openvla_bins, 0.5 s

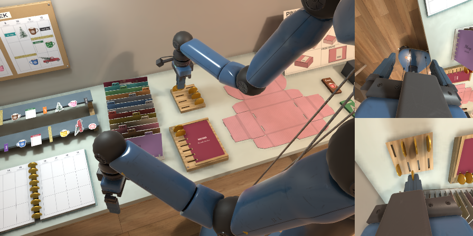R 13 -140 1340, -3 64 77, 35 73 -59, 4. L -161 209 892, -3 64 76, 17 -75 64, 94. Base. Camera 1035, 3 -64 -77

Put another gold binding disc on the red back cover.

132 178 63 128 128 128 0 128 128 128 128 128 128 255 128 128 128
